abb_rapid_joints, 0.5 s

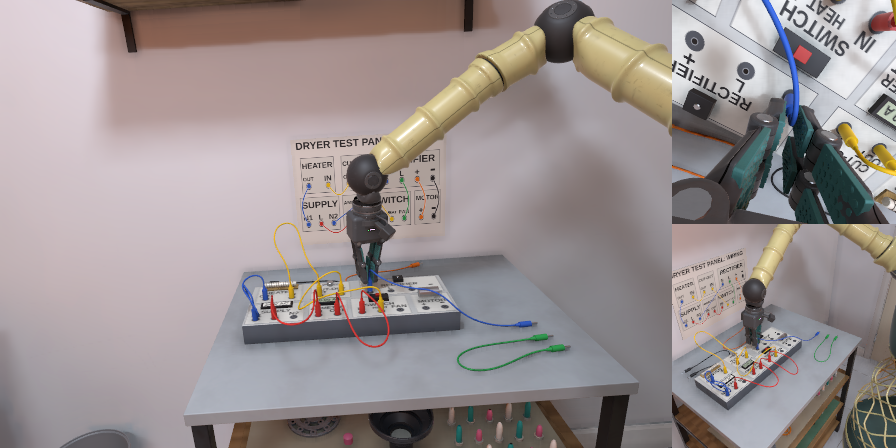R joints 125 23 41 101 -66 -55 -92, 771 -106 88, 9 -4 -100, 51 86 1, 10. Torso joints 530. Camera 176 597 499, 66 -68 -30, -73 -68 -6
MoveAbsJ [125.1,23.1,40.6,101.1,-65.6,-54.7,-91.7], vmax, fine, tool0;
g_MoveTo 10.2;
Set_torso [529.9];

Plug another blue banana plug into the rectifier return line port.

MoveAbsJ [124.5,22.8,39.9,101.3,-66.4,-53.6,-91.1], vmax, fine, tool0;
g_MoveTo 0.0;
